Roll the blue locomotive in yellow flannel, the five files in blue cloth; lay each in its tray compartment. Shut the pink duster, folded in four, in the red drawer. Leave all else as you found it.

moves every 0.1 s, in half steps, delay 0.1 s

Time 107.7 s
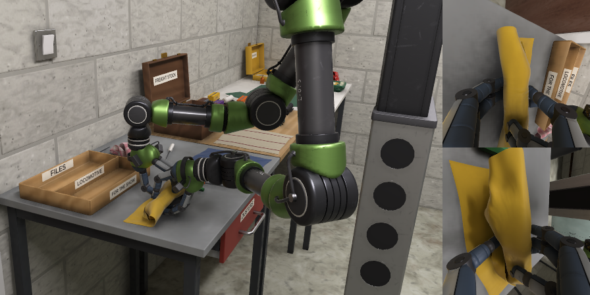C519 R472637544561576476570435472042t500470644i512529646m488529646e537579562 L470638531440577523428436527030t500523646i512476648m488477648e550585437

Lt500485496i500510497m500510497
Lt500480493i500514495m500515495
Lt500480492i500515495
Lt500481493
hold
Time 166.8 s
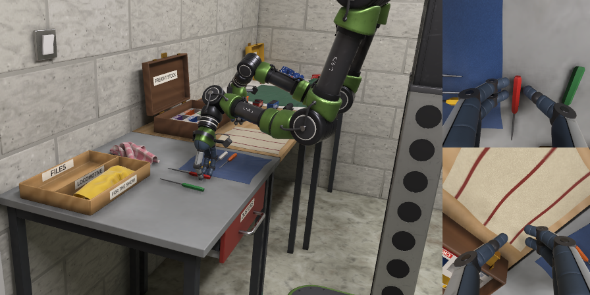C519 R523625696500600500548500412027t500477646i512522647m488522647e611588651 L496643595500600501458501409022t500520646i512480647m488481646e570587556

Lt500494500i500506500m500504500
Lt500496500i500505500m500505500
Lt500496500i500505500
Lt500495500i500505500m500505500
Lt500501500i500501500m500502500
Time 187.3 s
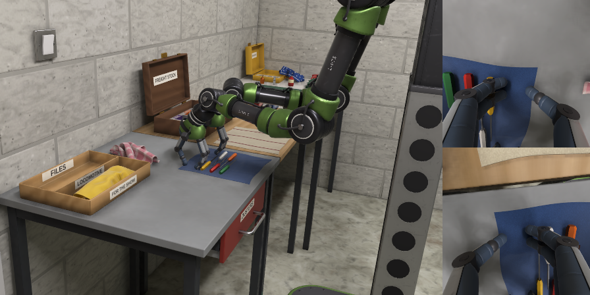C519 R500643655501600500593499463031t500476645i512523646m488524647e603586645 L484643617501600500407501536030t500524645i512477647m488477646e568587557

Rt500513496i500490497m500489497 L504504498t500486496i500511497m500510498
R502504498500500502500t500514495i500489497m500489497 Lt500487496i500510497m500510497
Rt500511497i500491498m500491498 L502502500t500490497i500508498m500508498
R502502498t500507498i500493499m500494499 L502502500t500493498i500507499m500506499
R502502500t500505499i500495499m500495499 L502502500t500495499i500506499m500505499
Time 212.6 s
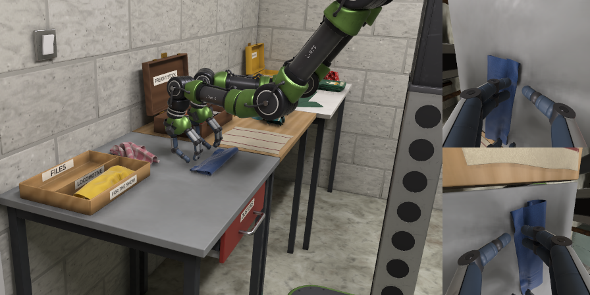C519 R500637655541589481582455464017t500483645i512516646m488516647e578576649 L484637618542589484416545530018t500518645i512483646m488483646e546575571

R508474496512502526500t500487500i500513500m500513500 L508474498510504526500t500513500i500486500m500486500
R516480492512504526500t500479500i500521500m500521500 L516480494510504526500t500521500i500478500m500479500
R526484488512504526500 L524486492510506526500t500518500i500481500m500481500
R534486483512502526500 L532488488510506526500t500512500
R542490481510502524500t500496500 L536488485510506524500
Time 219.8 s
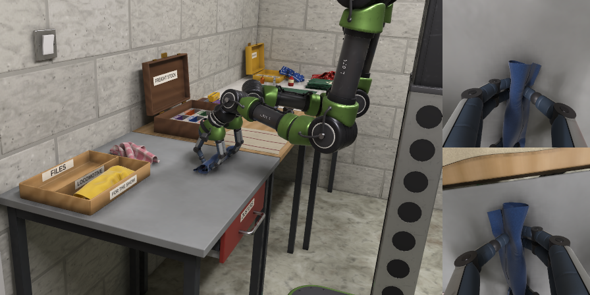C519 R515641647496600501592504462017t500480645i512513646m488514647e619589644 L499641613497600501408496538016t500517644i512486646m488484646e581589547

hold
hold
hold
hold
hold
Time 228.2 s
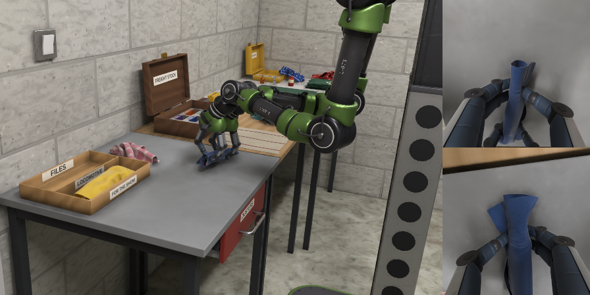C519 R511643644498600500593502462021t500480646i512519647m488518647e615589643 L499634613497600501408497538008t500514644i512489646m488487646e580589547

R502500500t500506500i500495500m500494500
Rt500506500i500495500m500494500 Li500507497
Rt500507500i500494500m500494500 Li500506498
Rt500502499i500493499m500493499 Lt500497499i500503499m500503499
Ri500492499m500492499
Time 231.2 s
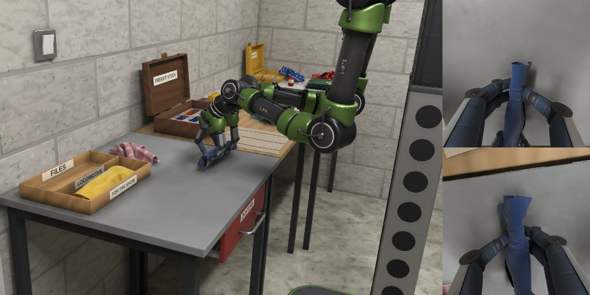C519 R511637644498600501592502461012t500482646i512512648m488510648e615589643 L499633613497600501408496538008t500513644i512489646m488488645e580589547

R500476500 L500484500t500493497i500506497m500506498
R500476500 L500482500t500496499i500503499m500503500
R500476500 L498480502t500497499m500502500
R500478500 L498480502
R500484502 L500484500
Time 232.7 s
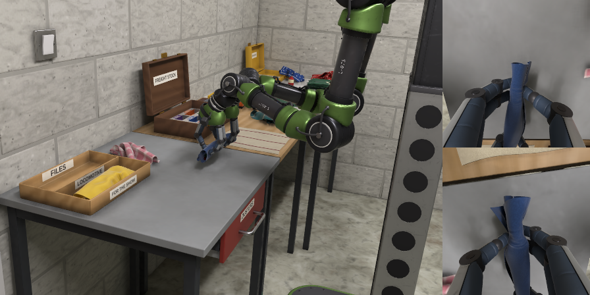C519 R511631644497600501592503461012t500483646i512512648m488510648e614589643 L499629613497600501408496538009t500514644i512489646m488487646e580589548

Lm500504499
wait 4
Li500504498
hold
hold
hold
Li500504499
hold
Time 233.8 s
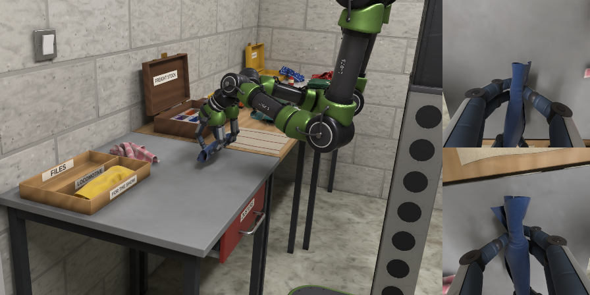C519 R511631644497600501592503461012t500483646i512512648m488510648e614589643 L499629613497600501408496538009t500514645i512489646m488488646e580589548

hold
Lt500495498
hold
hold
hold
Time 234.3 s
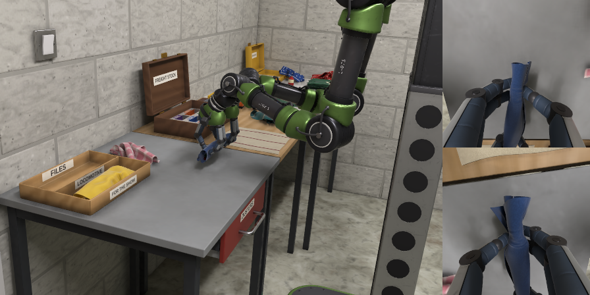C519 R511631644497600501592503461012t500483646i512512648m488510648e614589643 L499629613497600501408496538009t500514645i512489647m488487646e580589548

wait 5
B500501500
B500502500
B501503500
B501504500
B501505500
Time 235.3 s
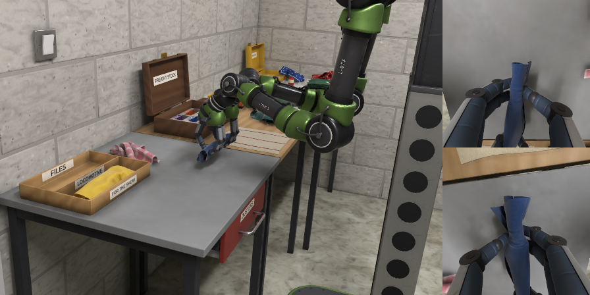C519 R511631644497600501592503461012t500483646i512512648m488510648e614589643 L498629613496600501408496538009t500514645i512489647m488487646e579589548

B501506500
R502498498 B502507500
B502508500
B502509500
B502509500
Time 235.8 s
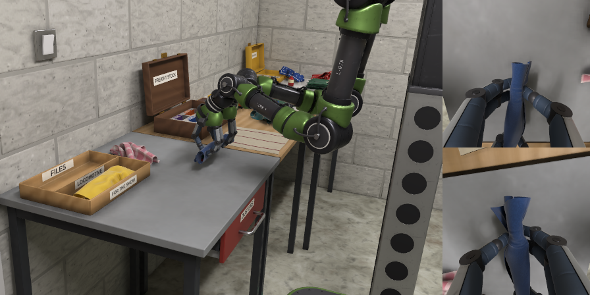C519 R508631641497600501592503461012t500483646i512512648m488510648e612589640 L496629610497600501408496538009t500514645i512489647m488487646e577589545

B502509500
B502510500
B502511500
B502510500
B502510500
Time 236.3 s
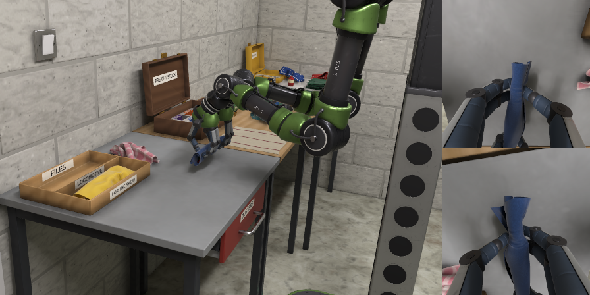C519 R505631636497600501592503461012t500483646i512512648m488510648e609589635 L493629605497600501408496538009t500514645i512489647m488487646e574589540

B502510500
B502510500
B502510500
B502509500
B502508500
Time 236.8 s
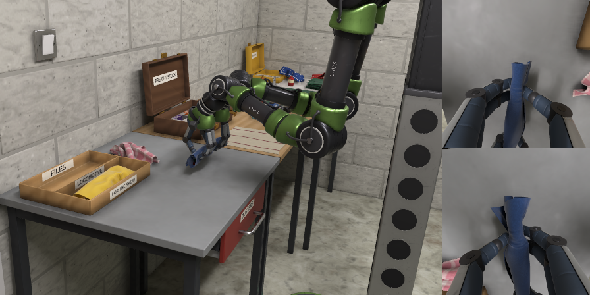C519 R502631631497600501592503461012t500483646i512512648m488510648e606589630 L490629600497600501408496538009t500514645i512489647m488487646e571589535

B502508500
B502508500
B502506500
B501505500
B501504500
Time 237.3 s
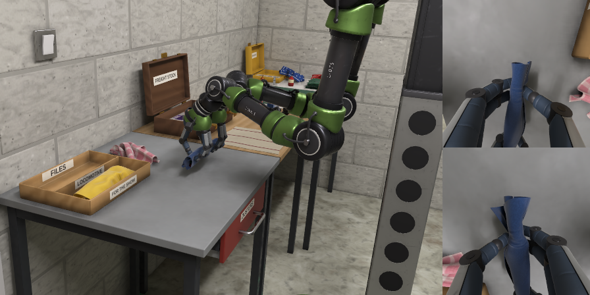C519 R500631628497600501592503461012t500483646i512512648m488510648e603589627 L488629597497600501408496538009t500514645i512489647m488487646e568589532

L502498502 B501504500
hold
hold
B500501500
hold
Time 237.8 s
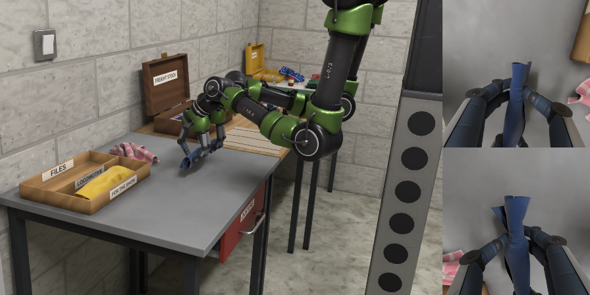C519 R499631626497600501592503461012t500483646i512512648m488510648e602589626 L486629596497600501408496538009t500514645i512489647m488487646e567589531

B500502500
B501503500
B501505500
B501505500
B501506500
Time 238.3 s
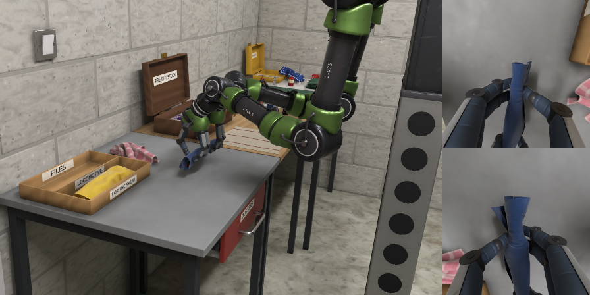C519 R498631625497600501592503461012t500483646i512512648m488510648e601589624 L486628595497600501408496538009t500514645i512489647m488487646e567589529

B502507500
B502508500
B502509500
B502509500
B502509500
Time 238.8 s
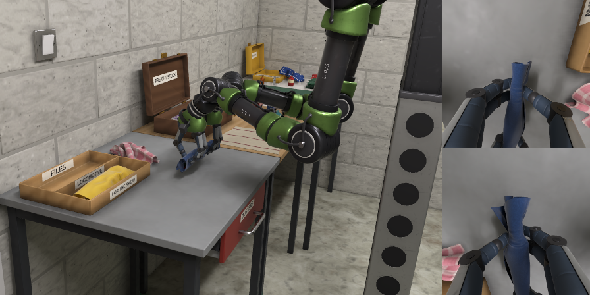C519 R496631622497600501592503461012t500483646i512512648m488510648e599589621 L483629591497600501408496538009t500514645i512489647m488487646e564589526

B502510500
B502510500
B502510500
B502510500
B502511500
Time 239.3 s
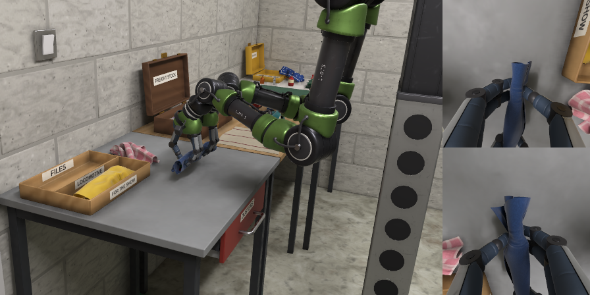C519 R493631617497600501592503461012t500483646i512512648m488510648e596589616 L480629587497600501408496538009t500514645i512489647m488487646e561589522

B502510500
B502509500
B502509500
B502509500
B502508500
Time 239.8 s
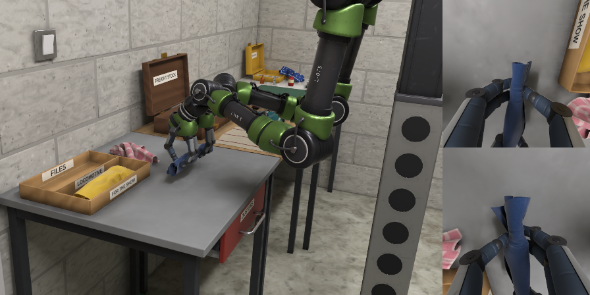C519 R490631613497600501592503461012t500483646i512512648m488510648e593589612 L477629582497600501408496538009t500514645i512489647m488487646e558589517

B502507500
B501506500
B501505500
B501504500
B501503500
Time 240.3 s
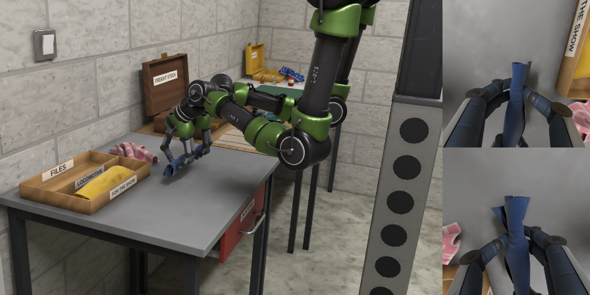C519 R487631610497600501592503461012t500483646i512512648m488510648e591589609 L475629579497600501408496538009t500514645i512489647m488487646e556589514

B500502500
hold
hold
B500501500
B501503500
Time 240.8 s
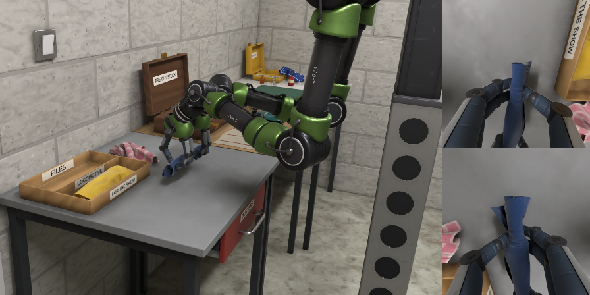C519 R487631609497600501592503461012t500483646i512512648m488510648e590589608 L475629578497600501408496538009t500514645i512489647m488487646e556589513

B501504500
B501505500
B501505500
B502506500
B502507500
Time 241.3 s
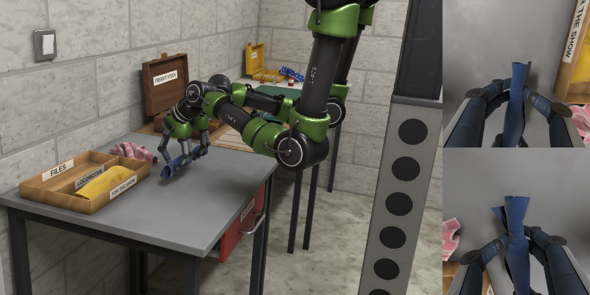C519 R486631607497600501592503461012t500483646i512512648m488510648e589589606 L473629576497600501408496538009t500514645i512489647m488487646e554589511

B502508500
B501509500
B502510500
B502510500
B502510500
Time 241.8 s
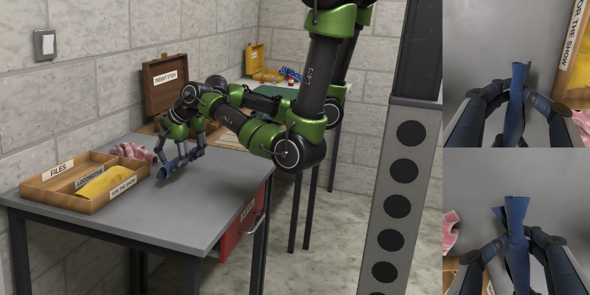C519 R483631603497600501592503461012t500483646i512512648m488510648e586589602 L471629572497600501408496538009t500514645i512489647m488487646e552589507

B502510500
B502510500
B502510500
B502510500
B503510500
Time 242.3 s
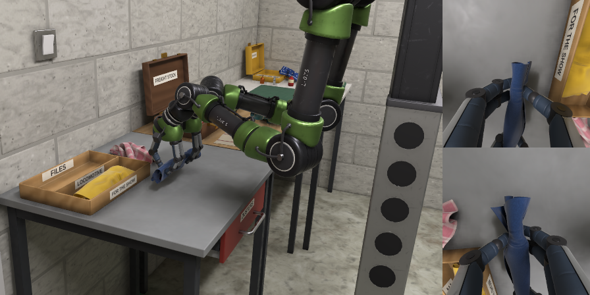C519 R480631598497600501592503461012t500483646i512512648m488510648e583589597 L468629568497600501408496538009t500514645i512489647m488487646e549589502

B502509500
B502509500
B502508500
B502507500
B501506500
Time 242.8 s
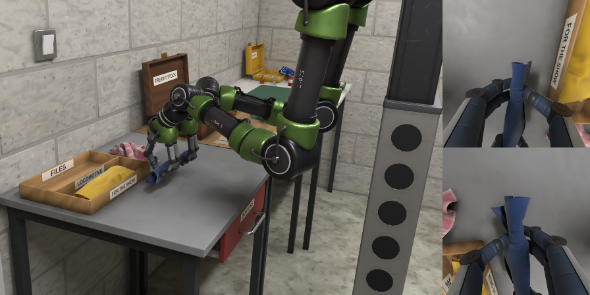C519 R477631594497600501592503461012t500483646i512512648m488510648e580589593 L465629563497600501408496538009t500514645i512489647m488487646e546589498

B501506500
B501505500
B501504500
B501503500
hold
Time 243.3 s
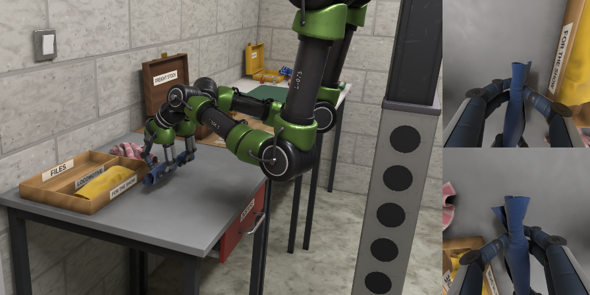C519 R475631592497600501592503461012t500483646i512512648m488510648e579589591 L463629561497600501408496538009t500514645i512489647m488487646e544589496

hold
B500501500
B500502500
B500503500
B501504500
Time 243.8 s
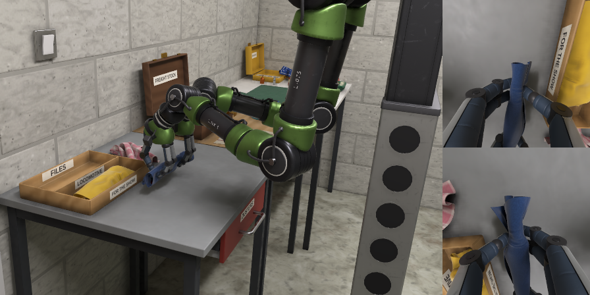C519 R475631591497600501592503461012t500483646i512512648m488510648e578589590 L463628560497600501408496538009t500514645i512489647m488487646e543589495

B501505500
B501506500
B502507500
B502508500
B502509500
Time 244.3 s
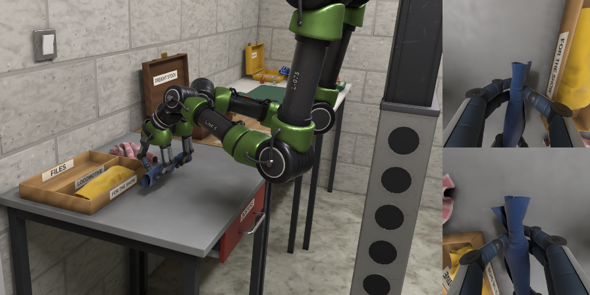C519 R473631589497600501592503461012t500483646i512512648m488510648e577589587 L461629558497600501408496538009t500514645i512489647m488487646e542589493

B502509500
B502509500
B502510500
B502510500
B502510500
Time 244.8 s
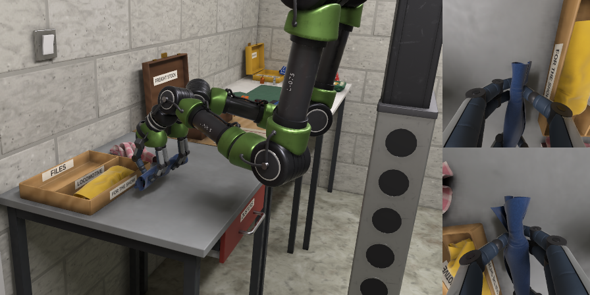C519 R470631584497600501592503461012t500483646i512512648m488510648e574589583 L458629553497600501408496538009t500514645i512489647m488487646e539589488

B502510500
B502510500
B502510500
B502510500
B502509500
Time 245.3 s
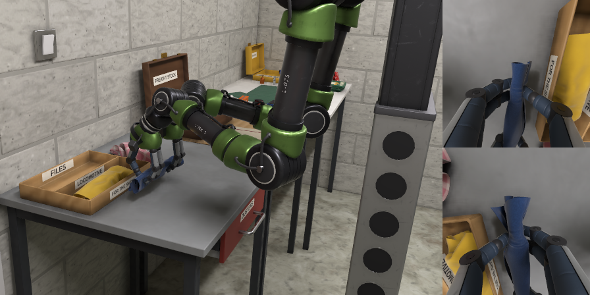C519 R467631579497600501592503461012t500483646i512512648m488510648e571589578 L455629549497600501408496538009t500514645i512489647m488487646e536589484

B502508500
B502507500
B502506500
B501506500
B501505500
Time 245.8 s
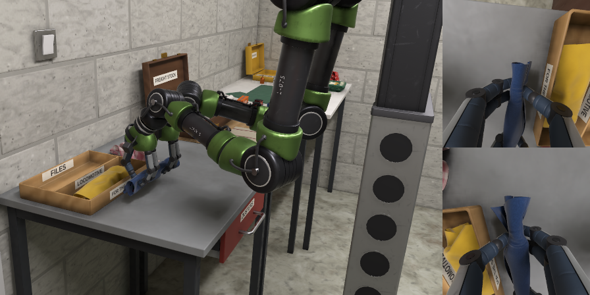C519 R465631576497600501592503461012t500483646i512512648m488510648e568589575 L452629545497600501408496538009t500514645i512489647m488487646e533589480

B501504500
hold
B500501500
hold
B500502500
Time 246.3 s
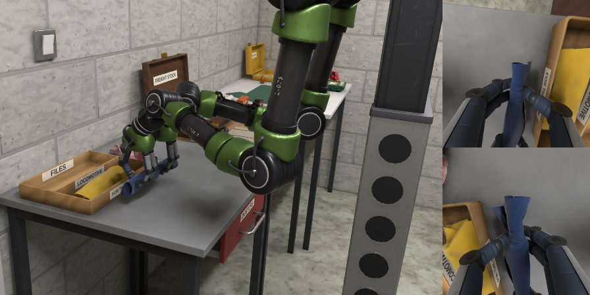C519 R464631574497600501592503461012t500483646i512512648m488510648e567589573 L451629543497600501408496538009t500514645i512489647m488487646e532589478

B501504500
B501506500
B501507500
B502508500
B502509500
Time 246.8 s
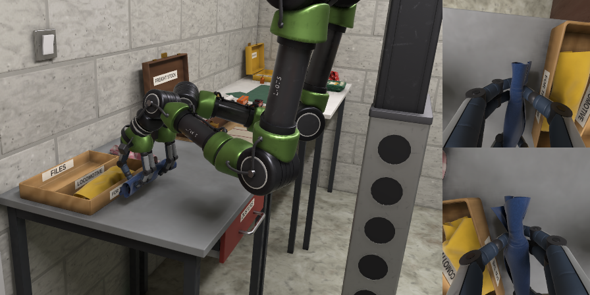C519 R463631572497600501592503461012t500483646i512512648m488510648e566589571 L450629542497600501408496538009t500514645i512489647m488487646e531589476

B502509500
B502509500
B502509500
B502509500
B502507500
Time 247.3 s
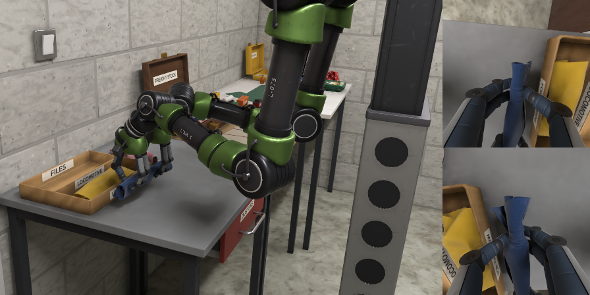C519 R460631568497600501592503461012t500483646i512512648m488510648e563589567 L447629537497600501408496538009t500514645i512489647m488487646e528589472

B501506500
B501504500
hold
hold
hold
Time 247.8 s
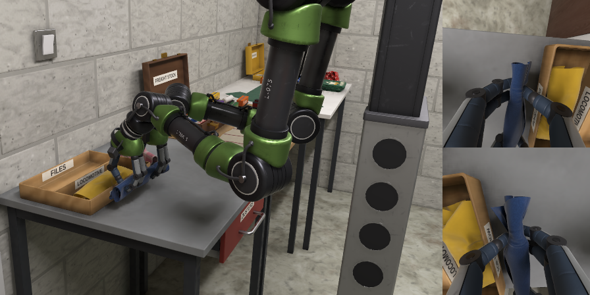C519 R458631566497600501592503461012t500483646i512512648m488510648e561589565 L446629535497600501408496538009t500514645i512489647m488487646e526589470

hold
hold
hold
hold
hold
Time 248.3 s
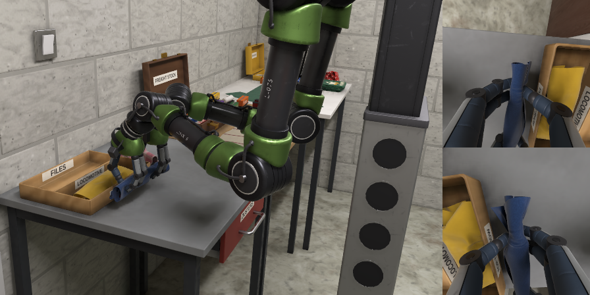C519 R458631566497600501592503461012t500483646i512512648m488510648e561589565 L446629535497600501408496538009t500514645i512489647m488487646e527589470

hold
R500486502 L500486502
R498476506 L498476506
R492470510 L492468510
R488472512500498500500 L488470512
R482476512 L482472512
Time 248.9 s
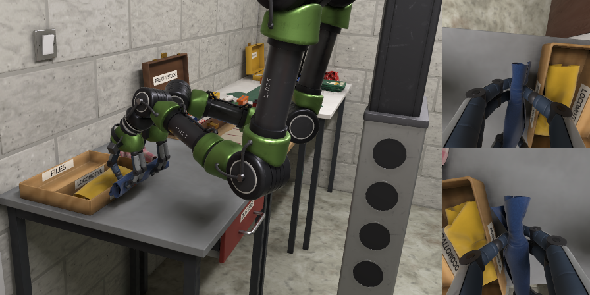C519 R457628567497600501592503461012t500483646i512512648m488510648e560589565 L445626536496600501408496538009t500514645i512489647m488487646e525589471

R478478512 L478478512
R468482514 L468482514
R458484519 L458484517
R444486523 L444486523
R434488527 L432488527
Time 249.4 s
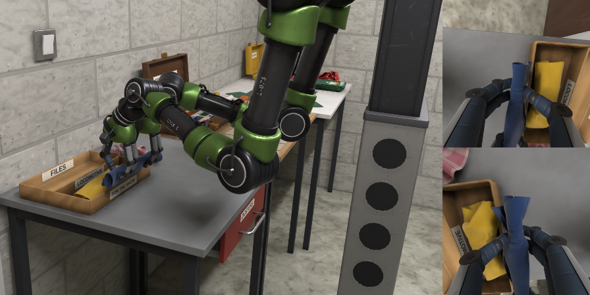C519 R451624570497600501592503462012t500483646i512513648m488510648e553587565 L439621539497600501408496538009t500514645i512489647m488487646e520588476

R426490529 L426490529
R424492531 L424492531
R426494531 L426496531500500500500
R426496531 L426498531
R428498529500500500500 L428498529500500498500
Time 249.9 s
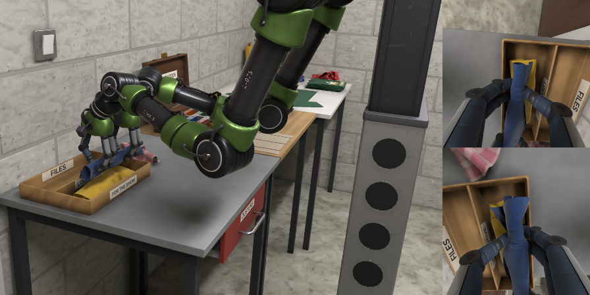C519 R435622576497600501592503462012t500483646i512512648m488510648e538582567 L423619545497600501408497538008t500514645i512489647m488487646e507583485

R428500529498500498500 L426500529
R432502527498500496500 L432502527498500498500
R438504527498500496500 L438504525498500496500
R448508523498500496500 L448508521498500496500t500494498i500505498m500505499
R456514519498500496500 L456514519498500494500
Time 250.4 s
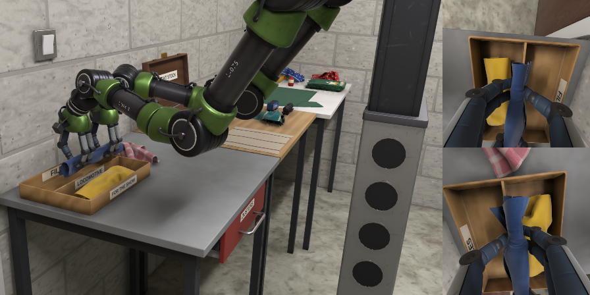C519 R419623583500600500593500462012t500483646i512512648m488510648e522574570 L407620552500600500408500538008t500514645i512489647m488487646e493575494

R464522515498500494500 L464522515498500494500
R470528512496500492500 L470528512498500494500m500505498
R478530508496500492500 L478532508496500492500i500506498
R484530506496500492500 L484532506496500492500
R490530504498500494500 L488530506496500492500
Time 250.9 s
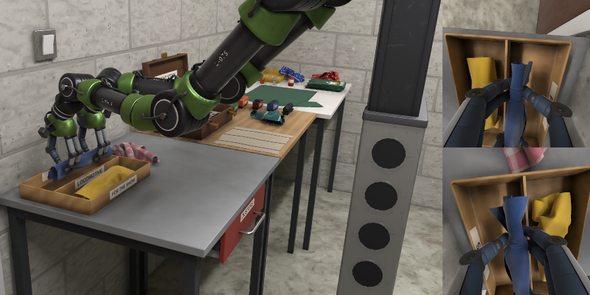C519 R411629586506600497592494462012t500483646i512512648m488510648e510564572 L399626555505600498408506538008t500514645i512489646m488488646e483566499

R490530504498500494500 L492530504t500493497m500506498
R492530504 L492530504
R492528504 L492530502
R492524504500500502500 L492524502t500495498i500504498m500504499
R490518504 L490518504t500496499i500503498m500503499
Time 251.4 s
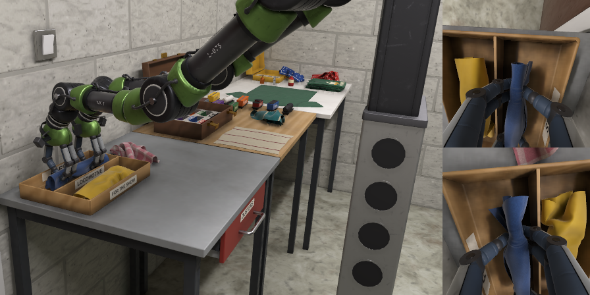C519 R408636587510599496592489462012t500483646i512512648m488510648e502555573 L396633556509599496408510538008t500514645i512490647m488488646e477560503

R490512504502500506500 L488512504502500504500
R490506504502502506500 L488506504504500506500
R496502502502500506500 L494504502502500506500
hold
hold
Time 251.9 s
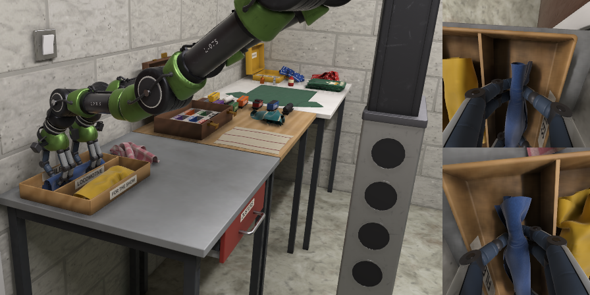C519 R404640588507600497592493462012t500483646i512512648m488510648e496547574 L393636557507600497408507538008t500514645i512489646m488488646e475556504

hold
hold
hold
hold
R504496500 L502498498
R504498500502502502500 L500500500502500504500
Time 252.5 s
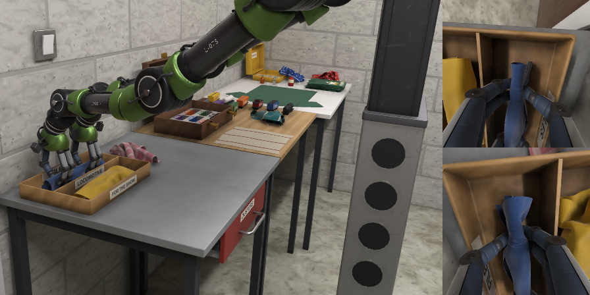C519 R404640588506600497592493462012t500483646i512512648m488510648e497548574 L393637557506600497408507538008t500514645i512489646m488488646e475556504

R504498500504502504500 L500500500504500506500
R504498500504502506500 L500502500504500506500
R504498500502500508500 L500502498504500506500
R502500500502500508500 L500504498502500508500
R502502500504500508500 L500506500502500508500t500495498i500504499m500504499
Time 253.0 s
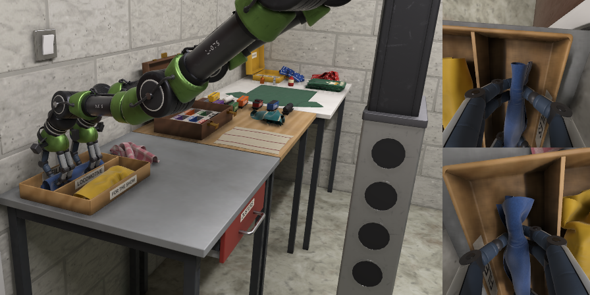C519 R404640588502600499592497461012t500483646i512512648m488510648e499551574 L392637558502600500408502539008t500514645i512490646m488488646e476558504

R500500500504500508500 L500506500502500508500t500493498i500505499m500505499
R506496498500500500500 L504498498500500500500t500492497i500506498m500506498
Li500507498
Lt500492497
hold
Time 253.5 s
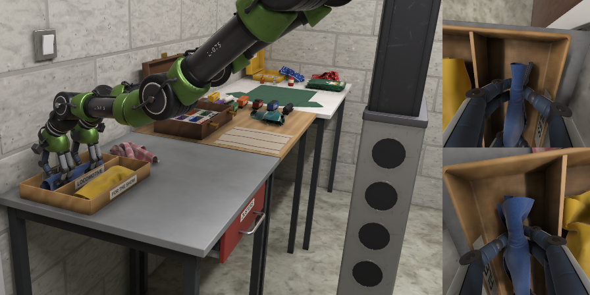C519 R404641588501600500592499461012t500483646i512512648m488511648e501554573 L392637558500600500408500539008t500514645i512490646m488488646e477559503

hold
hold
R504496498500500502500 L504500496500498502500t500491496i500507497m500507498
R502498498502498504500t500514494i500489495m500489495 L504502498502498504500t500493497i500505498m500505498
R502500500t500507497i500497497m500497497 Lt500499499i500499499m500500499
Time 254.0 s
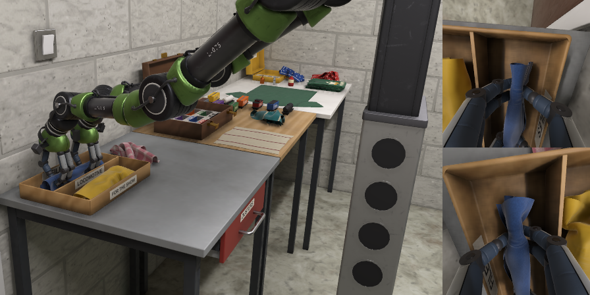C519 R404641588500600500592500461012t500483646i512512648m488511648e501554573 L392637557500600500408500538008t500514645i512490646m488488646e477560503

R502500500t500502499i500501499m500503499 L502502498t500504501i500494501m500496501
R502498500500500504500t500495500i500507499m500509499 L500500500500500502500t500508501i500490501m500492501
R502498500t500498500i500504499m500506499 L500500500500500504500t500507501
Rt500492500i500509499m500510499 Lt500508500i500491500m500492500
R504498500502500502500t500495500i500506500m500506500 Lt500504500i500495500m500495500
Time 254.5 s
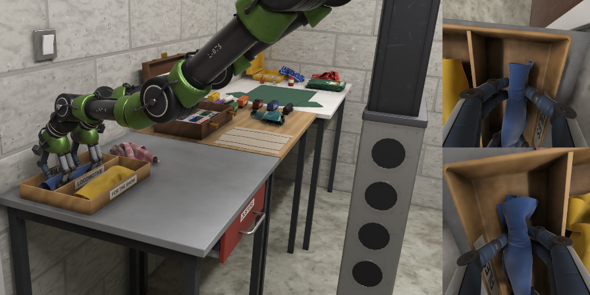C519 R403641588498600501592502462020t500481646i512518646m488518647e502555573 L391638558498600501407498538023t500521646i512481647m488481647e478561502

L502496498502500502500m500497500
hold
hold
hold
hold
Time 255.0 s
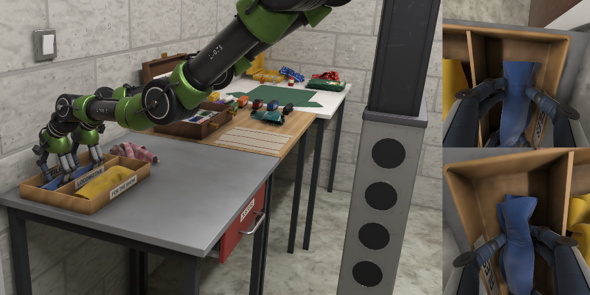C519 R403641588497600502592503462030t500476646i512523647m488523647e503556573 L391638558497600501407497538030t500524645i512477647m488477646e479562502

hold
R506494500
hold
hold
hold
